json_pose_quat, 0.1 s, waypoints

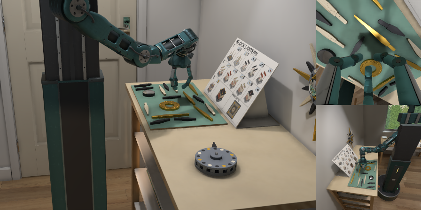R -235 464 84, 0 0 -100, 98 20 0, 29, tips 0 -23 152, 19 11 152, -20 11 152. Base. Camera 1511 -27 742, -90 21 -39, 21 98 2
{"arm": {"position": [-0.235, 0.464, 0.084], "rotation": [0.002, 0.632, 0.775, -0.001], "gripper": 0.029, "thumb": [0.000, -0.023, 0.152], "index": [0.019, 0.011, 0.152], "middle": [-0.020, 0.011, 0.152]}, "base": [0.000, 0.000, 0.000]}

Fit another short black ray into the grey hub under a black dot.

{"arm": {"position": [-0.231, 0.464, 0.085], "rotation": [0.000, 0.632, 0.775, -0.002], "thumb": [0.000, -0.022, 0.153], "index": [0.019, 0.012, 0.152]}, "base": [-0.019, 0.000, -0.003]}
